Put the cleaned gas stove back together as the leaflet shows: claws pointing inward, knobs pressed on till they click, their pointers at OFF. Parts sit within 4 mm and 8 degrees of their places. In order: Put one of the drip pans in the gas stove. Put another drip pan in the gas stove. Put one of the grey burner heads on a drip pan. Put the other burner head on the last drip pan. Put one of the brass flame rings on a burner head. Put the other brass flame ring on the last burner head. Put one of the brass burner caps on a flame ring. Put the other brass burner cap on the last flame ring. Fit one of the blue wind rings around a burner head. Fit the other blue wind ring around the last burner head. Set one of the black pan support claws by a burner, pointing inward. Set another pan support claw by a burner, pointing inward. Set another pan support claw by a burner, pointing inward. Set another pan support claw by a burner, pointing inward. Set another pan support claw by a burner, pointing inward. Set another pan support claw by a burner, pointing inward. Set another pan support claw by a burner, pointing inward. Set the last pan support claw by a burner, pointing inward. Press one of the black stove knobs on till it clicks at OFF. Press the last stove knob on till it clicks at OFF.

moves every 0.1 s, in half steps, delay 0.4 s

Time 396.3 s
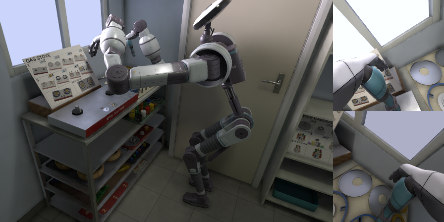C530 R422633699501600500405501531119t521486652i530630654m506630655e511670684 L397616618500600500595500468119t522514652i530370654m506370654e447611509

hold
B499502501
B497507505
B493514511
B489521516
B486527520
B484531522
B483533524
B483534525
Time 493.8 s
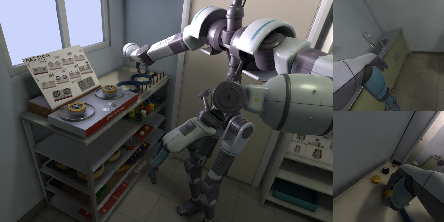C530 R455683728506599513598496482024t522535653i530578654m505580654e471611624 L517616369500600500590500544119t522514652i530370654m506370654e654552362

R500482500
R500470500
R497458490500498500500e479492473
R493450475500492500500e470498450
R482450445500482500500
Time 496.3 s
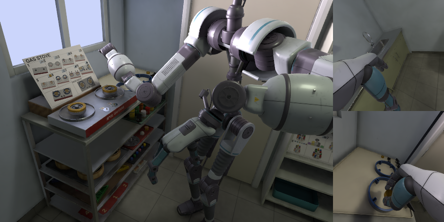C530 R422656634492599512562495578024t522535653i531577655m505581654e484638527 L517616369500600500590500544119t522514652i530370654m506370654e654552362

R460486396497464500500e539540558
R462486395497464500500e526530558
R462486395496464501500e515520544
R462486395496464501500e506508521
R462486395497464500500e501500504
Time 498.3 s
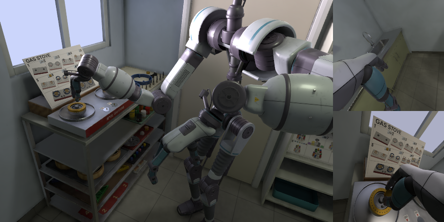C530 R384649524487599496444496583024t523534653i529577654m506580654e500653539 L517616369500600500590500544119t522514652i530370654m506370654e654552362

hold
hold
R500500500
Rt500518495m501494498
hold
hold
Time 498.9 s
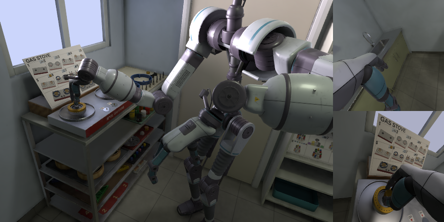C530 R383652523487599495442496582024t523534653i529578654m506580654e501654539 L517616369500600500590500544119t522514652i530370654m506370654e654552362

R497508502499500498500
R495518504
R497524502
R498524501
R500522500
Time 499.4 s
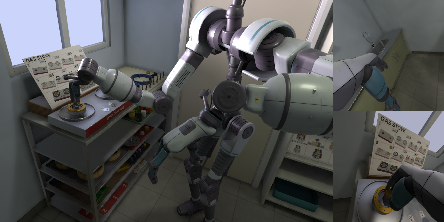C530 R383653523487599495442496582024t522535653i529577654m506580654e501654539 L517616369500600500590500544119t522514652i530370654m506370654e654552362

R500520500
hold
R500506500
hold
hold
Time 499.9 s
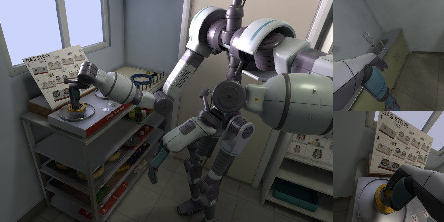C530 R382659523487599494442497582024t522535653i529577654m506580654e503655540 L517616369500600500590500544119t522514652i530370654m506370654e654552362

R500504500t500509498i500494498m500497499
R500500500t499500500i500499500m500499500
Rt500499500i500501500m500501500
hold
Rt500499500i500501500m500502500
Ri500501500m500502500
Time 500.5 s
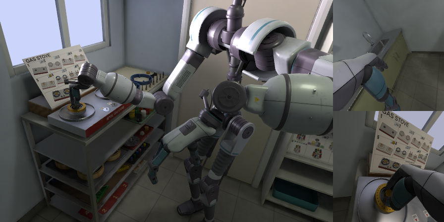C530 R382659523487599494442497582024t522534653i529578654m506581654e503656540 L517616369500600500590500544119t522514652i530370654m506370654e654552362

Rt500496500i500503500m500505500
Rt501495500i499503500m500506501
Rm500506501
R500492500t501494500m500506501
R500480500t501493501i500501500
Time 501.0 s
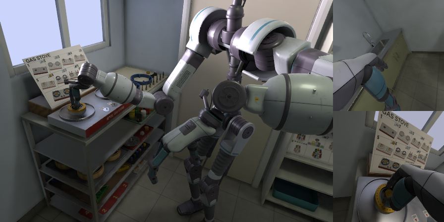C530 R383659523487599495442497582028t522533653i530580655m506582654e503656540 L517616369500600500590500544119t522514652i530370654m506370654e654552362

R500460500
R500446500t500500501i501502500m500499501
R500436500t499503500m500498500
R500436500i501502500e472480497
R500448500e474484500
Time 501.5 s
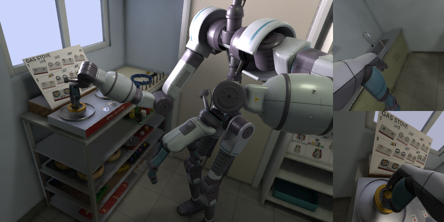C530 R383656523487599494443497582037t523528653i529583655m506588654e502655540 L517616369500600500590500544119t522514652i530370654m506370654e654552362

R500462500
R500484500
hold
hold
hold
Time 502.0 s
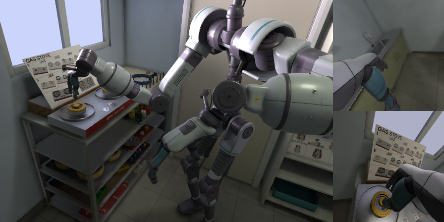C530 R383641523487599494442497582036t522529653i530585655m506586654e496651538 L517616369500600500590500544119t522514652i530370654m506370654e654552362

hold
B498503503
B495510511
B490518520
B486525527
B483529531
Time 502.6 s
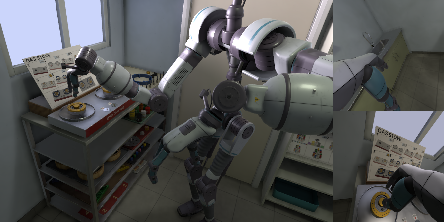C530 R383640523487599495442497582036t522530653i530585655m506586654e495650538 L517616369500600500590500544119t522514652i530370654m506370654e654552362

B482531534
B482531534
B483528531
B486523525
B491516517
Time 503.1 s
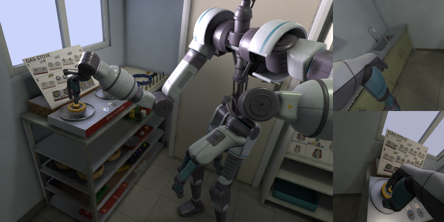C530 R392640502488599493437497577036t522530653i530585655m506586654e503650525 L537616358500600500586500551119t522514652i530370654m506370654e675552361

B496508509
hold
hold
hold
hold
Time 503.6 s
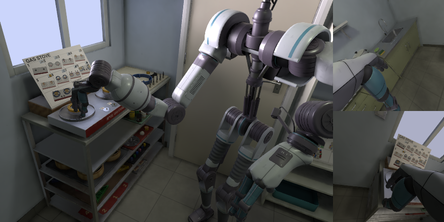C530 R409639473488599493429497570036t522530653i530585655m506586654e517650508 L569616345500600500581500559119t522514652i530370654m506370654e704552363

hold
hold
hold
hold
hold
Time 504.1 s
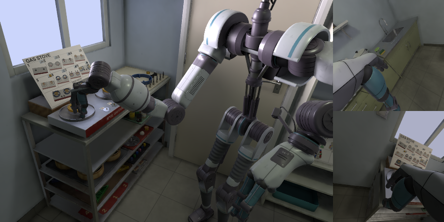C530 R408640473489599492429497570036t522530653i530585655m506586654e517650507 L568616346500600500580500559119t522514652i530370654m506370654e705552363

hold
R504486507t500498500i500503500m500502500
R507476521
R509478550502502499500
R515488578
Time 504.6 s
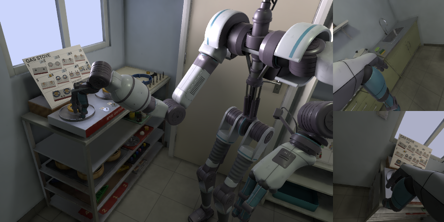C530 R409640473489599492429497570036t522530653i530585655m506586654e517650507 L569616345500600500580500559119t522514652i530370654m506370654e705552363

R519498599501504497500
R522506609503504496500
R523512610504504498500e515528569
R525514609504504498500
R524514612503504496500
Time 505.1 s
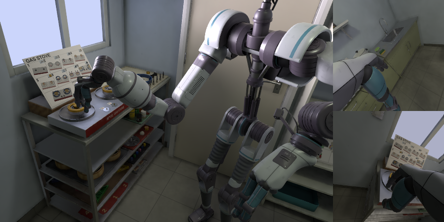C530 R411636482489599493429497571040t522528653i530588655m506588654e517652511 L569616345500600500580500559119t522514652i530370654m506370654e705552363

R523514610503504496500
R521514611503504496500
R523514610503504496500e521516568
R523512610505504497500
R523514610505504497500
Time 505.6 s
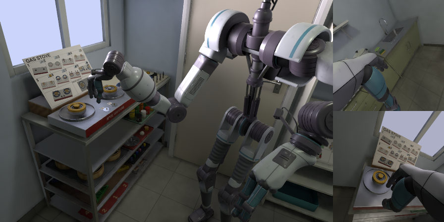C530 R417638511490599495432497573040t522528653i530588655m506588654e522659528 L569616345500600500580500559119t522514652i530370654m506370654e705552363

R521514611503504496500
R523514610503504496500
R523514610503504496500e527508563
R523514610504504498500e529508562
R521514611504504498500e529506559
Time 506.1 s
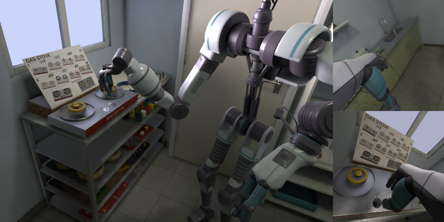C530 R423642541493600498434497575040t522528653i530588655m506588654e528664546 L569616345500600500580500559119t522514652i530370654m506370654e705552363

R523514610504506498500e529504555
R522512609504504498500e528500553
R523514610503504496500e530500552
R523512610503504496500e527498551
R523514610504504498500e528498548
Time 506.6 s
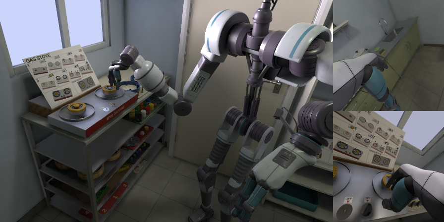C530 R429646571495600500436497577040t522528653i530588655m506588654e536666561 L569616345500600500580500559119t522514652i530370654m506370654e705552363

R523516610504504498500e528496548
R523514610504504498500
R523512610504504498500
R523514610504504498500
R523514610503504496500
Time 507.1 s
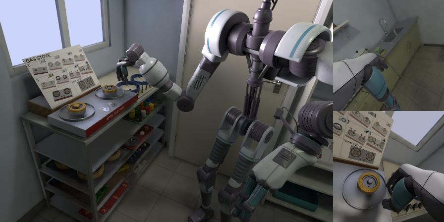C530 R436649600498600502439497579040t522528653i530588655m506588654e543666575 L569616345500600500580500559119t522514652i530370654m506370654e705552363

R523512610504504498500
R523514610504504498500e520486546
R523514610504504498500e518486547
R523512610504504498500e515484544
R523514610504504498500e514484543
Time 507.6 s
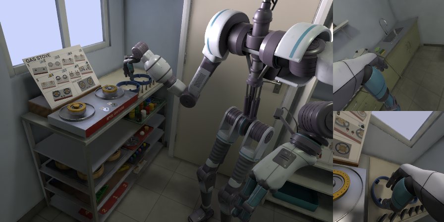C530 R442653630501600503442498581040t522528653i530588655m506588654e549664586 L569616345500600500580500559119t522514652i530370654m506370654e705552363

R521514611504504498500e511482542
R523514610504504498500e509480543
R523514610504504498500
R522512609504504498500
R523514610504504498500
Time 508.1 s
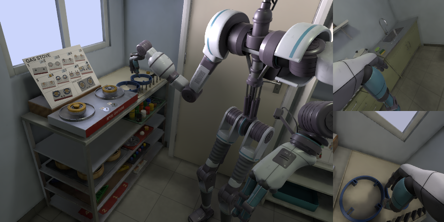C530 R448656659503600505445497583040t522528653i530588655m506588654e553660598 L569616345500600500580500559119t522514652i530370654m506370654e705552363

R521514611504504498500
R523516610504504498500
R523514610505504497500
R522514609504504498500
R522514609504504498500
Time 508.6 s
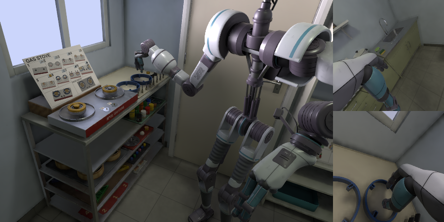C530 R454660689506600507448498585040t522528653i530588655m506588654e554654610 L569616345500600500580500559119t522514652i530370654m506370654e705552363

R520516609504504498500
R521520607504504495500
R518526593
R515532574504502498500
R510532544
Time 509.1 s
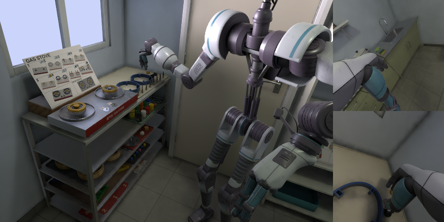C530 R460664718509599508451498587040t522528653i530588655m506588654e552645622 L569616345500600500580500559119t522514652i530370654m506370654e705552363

R504526520
R501518506
hold
R499504498
hold
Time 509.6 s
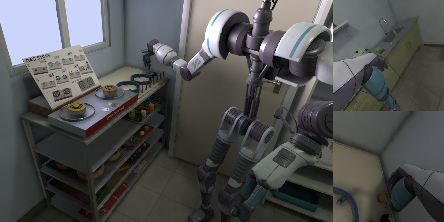C530 R465671740511599508453498588040t522528653i530588655m506588654e549635631 L569616345500600500580500559119t522514652i530370654m506370654e705552363

R500502500
hold
hold
R500512500500494500500
R503524501500486500500
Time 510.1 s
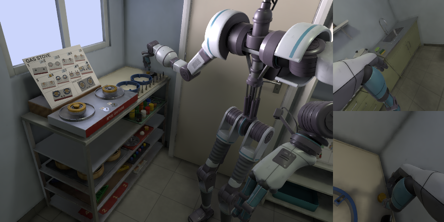C530 R465673741511599509453497588040t522528653i530588655m506588654e549636630 L569616345500600500580500559119t522514652i530370654m506370654e705552363

R503536501500482500500
R501538502501482502500
R500536500
R502528499t500502500i500498500m500499500
R500518500500500500500t500505500i500495500m500495500
R500516500i500495500
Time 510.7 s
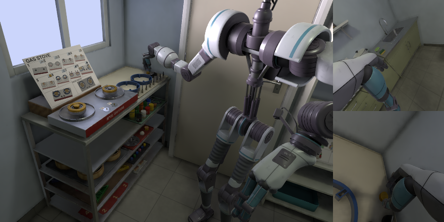C530 R465677741511599510446497584040t522528653i530588655m506588654e551636631 L569616345500600500580500559119t522514652i530370654m506370654e705552363

Rt500505500i500495500m500495500
Ri500495500m500495500
Rt501504500i500495500m500495500
Rt501505500i500495500m500501500
Rt501501500i500494500m500501500
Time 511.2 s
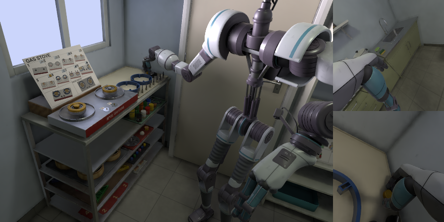C530 R465683741510599511442497581034t521530653i530584655m506584654e551637630 L569616345500600500580500559119t522514652i530370654m506370654e705552363

Rt501508498i500496499m500497499
Rt502515496i500493497m500494498
Rt503522495i499490496m500493498
Rt503520495
R501510502m501493498
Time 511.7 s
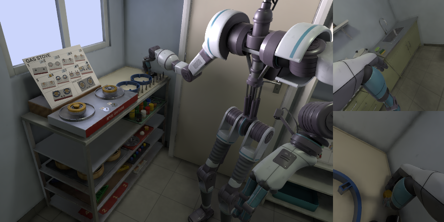C530 R465683741510599511442497581029t521531654i530578655m506582655e551637630 L569616345500600500580500559119t522514652i530370654m506370654e705552363

R501508502t502519495i500490497
R501502502
R500492500
R498476492
R493464479t501513497i499494498m500494498
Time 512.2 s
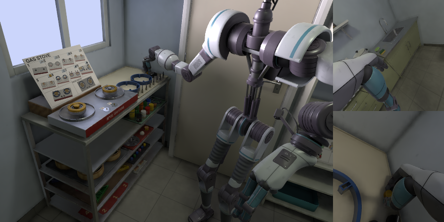C530 R465683741510599511442497581024t521534653i529576654m505580654e551637630 L569616345500600500580500559119t522514652i530370654m506370654e705552363

R483458452
R474460426m500493498
R467466409t502515496i500492497m500493497
R465474401t502517496i500491497m501492497
R464478399t502518495i500490497
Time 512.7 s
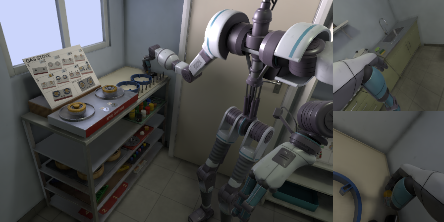C530 R464680739510599511442497581024t521534653i530576654m506581655e552638630 L569616346500600500580500559119t522514652i530370654m506370654e705552363

R463480397t501518495
R463480397
R463478397e492522468
R465478396e490518469
R463480397
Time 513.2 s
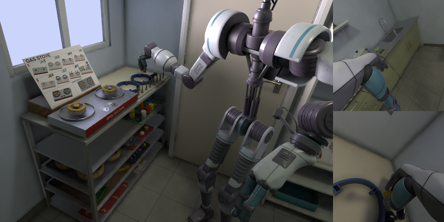C530 R456671716509599512442496581024t521534653i530576654m506580655e553646620 L569616345500600500580500559119t522514652i530370654m506370654e705552363

R463478397
R464480399
R463478397
R463478397
R463480397
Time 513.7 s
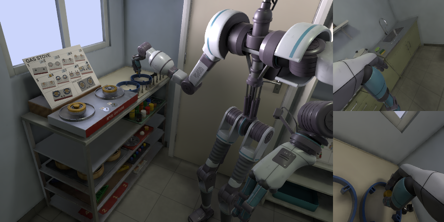C530 R447666689509599512442496581024t521534653i530576654m506580655e551653610 L569616345500600500580500559119t522514652i530370654m506370654e705552363

R464480399e471508472
R464480399
R464478399
R463478397
R464478399
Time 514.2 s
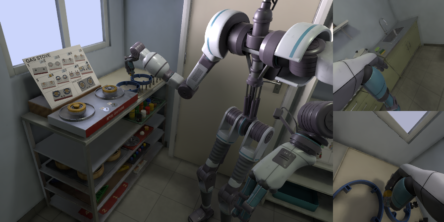C530 R437660662509599512442496581024t521534653i530576654m506580655e545657600 L569616345500600500580500559119t522514652i530370654m506370654e705552363

R464480399
R464478399t500518495i499491497m500491496e460496464
R464480399e460496464
R464480399e457494462
R466484398e457496457
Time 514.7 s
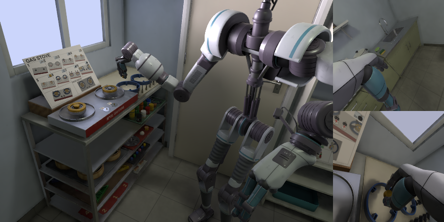C530 R428655635510599512442496581024t521534653i530576654m506580655e537658591 L569616345500600500580500559119t522514652i530370654m506370654e705552363

R465486401e460496456
R469498412e468498458
R476508429
R485514456
R493516479
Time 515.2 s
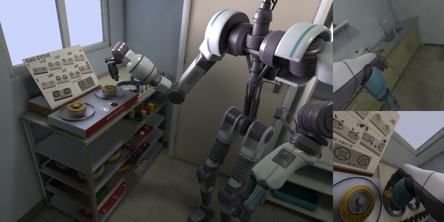C530 R418650608510599512442496581023t521534653i530576654m505580654e526657581 L569616345500600500580500559119t522514652i530370654m506370654e705552363

R497514495
R500508500
R500502500
hold
hold
